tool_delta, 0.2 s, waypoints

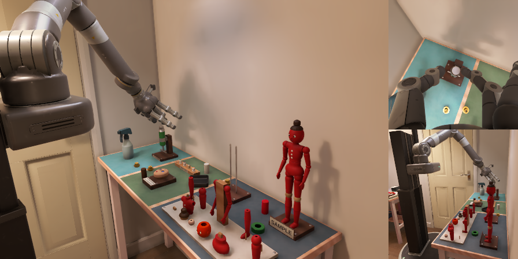R -194 353 1399, 36 80 48, 80 0 -60, 35, tips 0 -30 175, 30 124 157, 0 28 178, -30 124 157. Base. Camera 1243, -1 28 96, 100 5 0

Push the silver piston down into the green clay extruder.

R503491499500482496501t500500500i500500500m500501500r500500500 B500500500
